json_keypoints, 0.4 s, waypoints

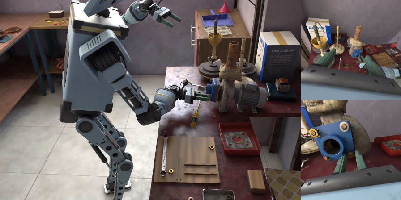R 566 -148 833, 91 -39 -16, -37 -92 13, 27. L 491 166 1180, 64 -67 -39, -72 -69 0, 90. Base. Camera -49 -1456 1773, 18 82 -55, 97 -25 -6
{"right": {"points": [457.3, -101.9, 851.6, 575.1, -126.4, 829.6, 557.7, -170.0, 836.0]}, "left": {"points": [414.3, 246.5, 1226.4, 451.1, 128.5, 1180.1, 530.6, 204.5, 1180.2]}, "base": [0.0, 0.0, 0.000]}

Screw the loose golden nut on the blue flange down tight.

{"right": {"points": [457.1, -102.5, 852.2, 568.2, -136.3, 813.7, 564.4, -161.2, 853.8]}, "left": {"points": [414.2, 246.8, 1225.9, 451.2, 128.6, 1180.3, 530.6, 204.7, 1180.0]}, "base": [-0.4, -0.5, 0.000]}
